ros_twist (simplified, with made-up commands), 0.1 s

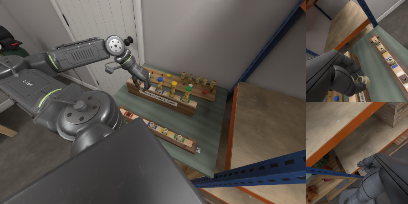R 263 -329 105, -14 87 -48, 76 -21 -61, 81, tips 13 -10 103, 18 89 104, 3 90 105, -11 90 102, -24 88 86. L 277 393 204, 1 1 -100, -59 81 1, 12, tips 13 -26 105, 20 -50 105, 5 -53 106, -8 -35 47, -18 -35 43. Base. Head 53 53. Camera 94 60 594, 36 49 -80, 80 -60 0

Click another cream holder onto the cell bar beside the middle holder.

right_twist: {linear: {x: 0.000, y: 0.000, z: 0.000}, angular: {x: 0.00, y: 0.00, z: 0.00}}
right_gripper: {position: 0.081}
right_thumb: {thumb_x: 0.000, thumb_y: 0.000, thumb_z: 0.000}
right_index: {index_x: 0.000, index_y: 0.000, index_z: 0.000}
right_middle: {middle_x: 0.000, middle_y: 0.000, middle_z: 0.000}
right_ring: {ring_x: 0.000, ring_y: 0.000, ring_z: 0.000}
right_little: {little_x: 0.000, little_y: 0.000, little_z: 0.000}
left_twist: {linear: {x: -0.105, y: -0.090, z: -0.169}, angular: {x: 0.00, y: 0.00, z: -0.45}}
left_gripper: {position: 0.000}
left_thumb: {thumb_x: 0.000, thumb_y: 0.000, thumb_z: 0.000}
left_index: {index_x: 0.000, index_y: 0.000, index_z: 0.000}
left_middle: {middle_x: 0.000, middle_y: 0.000, middle_z: 0.000}
left_ring: {ring_x: 0.000, ring_y: 0.000, ring_z: 0.000}
left_little: {little_x: 0.000, little_y: 0.000, little_z: 0.000}
cmd_vel: {linear: {x: 0.000, y: 0.000}, angular: {z: 0.00}}
head: {pan: 0.00, tilt: 0.00}
